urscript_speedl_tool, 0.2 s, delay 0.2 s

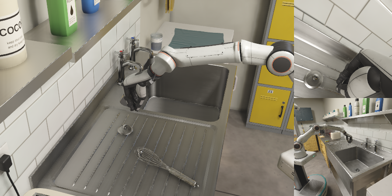R -38 856 1258, -1 100 0, -88 -1 48, 0, tips 21 56 177, 30 73 178, 6 74 178, -18 74 173, -40 76 155. Camera 1831, 1 54 84, 100 -2 0

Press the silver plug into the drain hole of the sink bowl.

speedl(in_tool([0.059, 0.002, 0.005, 0.00, 0.00, 0.00]), a=5)
rq_move(204)
set_thumb([0.000, -0.054, 0.000])
set_index([0.000, 0.045, -0.002])
set_middle([0.000, 0.047, -0.003])
set_ring([0.001, 0.038, 0.001])
set_little([-0.005, 0.051, 0.000])
